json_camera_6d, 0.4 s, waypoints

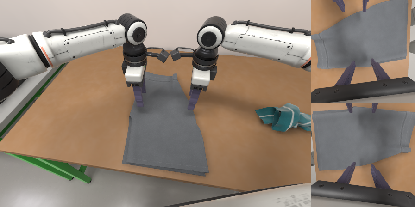R 141 -14 560, 0 62 78, 23 -76 60, 60. L -55 -26 567, 2 62 78, -8 78 -62, 61. Base. Head -9 52. Camera 1324, 0 -62 -78
{"right": {"position": [0.141, -0.014, 0.560], "rotation": [-0.973, -0.178, 0.146, 0.230, -0.763, 0.604], "gripper": 0.060}, "left": {"position": [-0.055, -0.026, 0.567], "rotation": [0.996, 0.054, -0.066, -0.084, 0.783, -0.617], "gripper": 0.061}, "base": [0.000, 0.000, 0.000], "head": [-0.151, 0.902]}

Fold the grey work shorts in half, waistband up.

{"right": {"position": [0.130, -0.008, 0.558], "rotation": [-0.987, -0.122, 0.100, 0.158, -0.775, 0.612], "gripper": 0.060}, "left": {"position": [-0.060, -0.032, 0.576], "rotation": [0.987, 0.125, -0.102, -0.161, 0.773, -0.613], "gripper": 0.061}, "base": [0.000, 0.000, 0.000], "head": [-0.151, 0.902]}
